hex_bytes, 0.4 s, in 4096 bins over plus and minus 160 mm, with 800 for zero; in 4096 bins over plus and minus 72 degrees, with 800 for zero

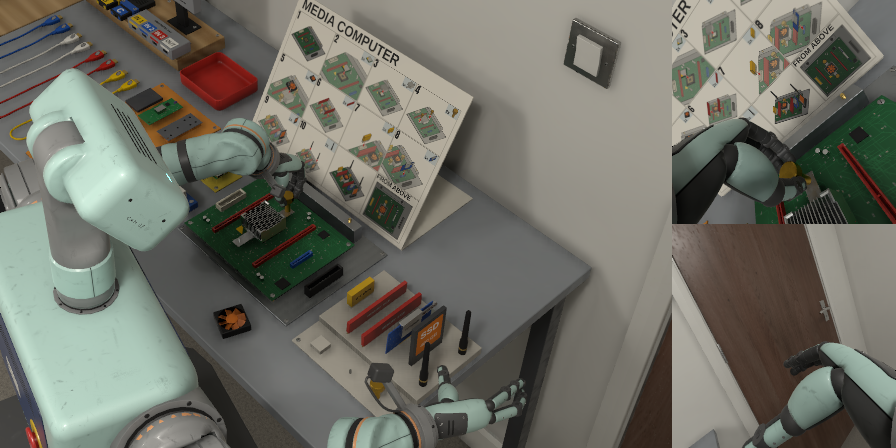R 193 1049 740, 34 34 87, 94 -11 -32, 81, tips 13 -10 103, 18 89 104, 3 90 105. L -72 1241 1265, -1 100 0, -62 -1 -78, 16, tips 14 -24 104, 18 -52 105, 3 -53 105. Base. Camera 1306, 1 72 69, 100 -1 0

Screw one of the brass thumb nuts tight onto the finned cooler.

80080080080080080000080080080080080080080080080080080F80A8067F8DA0FBA800800800800800800800800800800800800
